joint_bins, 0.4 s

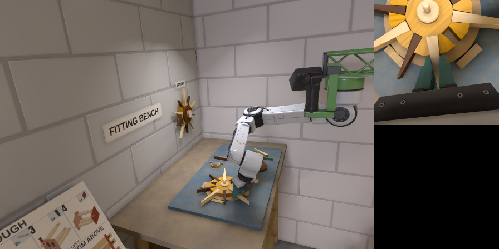R joints 7 84 -103 102 -119 97 132, 725 242 51, 38 -27 -88, -57 -82 0, 14. Torso joints 447. Base. Camera 442 1172 679, 46 -84 -28, -89 -46 -9

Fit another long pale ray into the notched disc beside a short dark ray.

128 126 126 127 126 127 128 0 128 128 128 128
